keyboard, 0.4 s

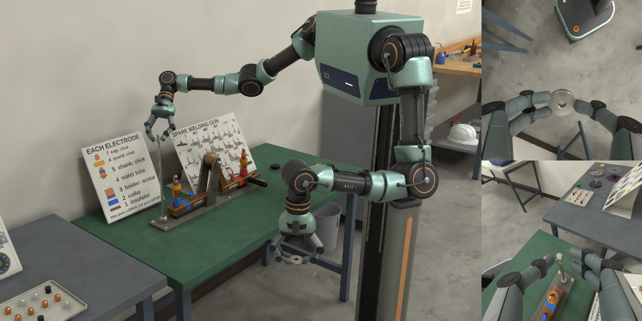R -304 581 1750, -11 68 -72, -99 0 16, 21, tips 0 -20 146, 12 19 147, -12 19 146. L 134 704 1107, 0 100 0, 98 0 -20, 28, tips 0 25 130, 12 -21 131, -12 -20 131. Base. Camera 940, 0 36 93, 100 1 0

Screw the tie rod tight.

R> r1 s1 k1 q3 L> x15
